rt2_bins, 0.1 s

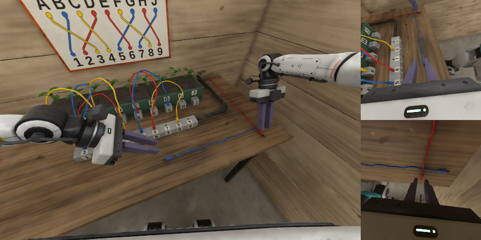R 468 -389 48, -49 -12 -86, 24 -97 0, 23. L 357 76 99, 17 -69 -71, -97 -25 0, 24. Base. Camera 149 -3 463, 67 -3 -74, -5 -100 0

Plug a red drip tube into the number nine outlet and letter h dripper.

0 128 128 121 128 127 127 209 128 128 128 128 128 128 208 128 128 128
